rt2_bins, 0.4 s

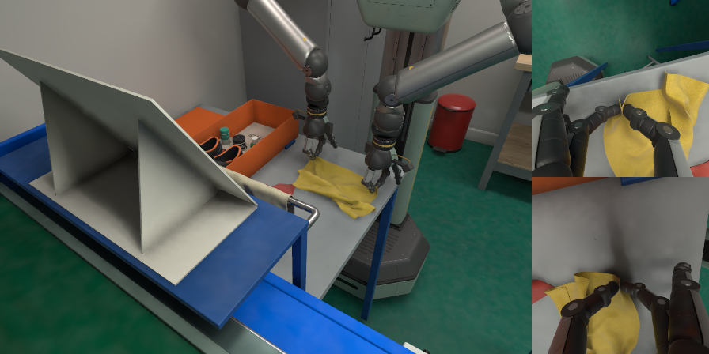R 412 -104 40, 0 0 -100, -100 9 0, 0, tips 0 -11 143, 23 84 143, 0 7 145, -23 87 141. L 445 119 24, 1 -1 -100, 95 -32 2, 0, tips 0 11 143, 23 -79 145, 0 -6 144, -23 -84 143. Base. Camera 1274 372 711, -62 -49 -61, -59 80 -5

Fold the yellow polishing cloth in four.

0 128 127 139 128 128 130 255 128 128 128 128 128 128 128 128 128 128 128 128 125 127 147 128 131 137 255 128 128 128 128 128 128 128 128 128 128 128 128 128 128 128
